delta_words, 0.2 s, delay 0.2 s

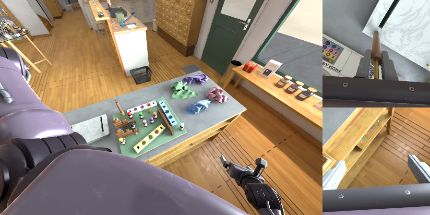R 370 597 106, 27 77 59, 91 0 -41, 110. L -634 615 240, 0 100 0, 62 0 78, 16. Base. Camera 790, 0 79 61, 100 0 0

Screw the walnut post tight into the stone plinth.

R near 1 L left 1 up 2 near 2 cw 1 open 10 B500500500
